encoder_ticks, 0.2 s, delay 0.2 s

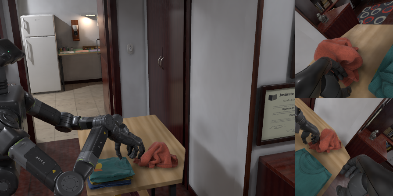R joints 48 35 -41 113 41 -87 40, 492 -129 173, -2 10 -99, 98 22 0, 29, tips 15 25 124, 22 69 125, 4 69 125, -12 69 121, -28 71 109. L joints 47 20 -46 74 36 -61 12, 602 115 27, 0 0 -100, -92 38 0, 24, tips 15 -27 124, 21 -66 126, 4 -66 125, -12 -66 121, -27 -69 109. Torso joints 309. Base. Camera 227 -1369 834, 28 91 -30, 95 -30 -3
2590,2441,1581,3335,2515,1059,2503,29,15,25,124,22,69,125,4,69,125,-12,69,121,-28,71,109,2585,2280,1527,2884,2459,1355,2188,24,15,-27,124,21,-66,126,4,-66,125,-12,-66,121,-27,-69,109,309,0,0,2048

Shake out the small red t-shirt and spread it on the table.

2590,2441,1581,3335,2515,1059,2503,29,15,25,124,22,69,126,4,69,126,-12,69,122,-28,72,109,2580,2277,1526,2876,2456,1365,2186,24,15,-27,124,21,-66,126,4,-67,125,-12,-66,121,-27,-69,109,309,0,0,2048
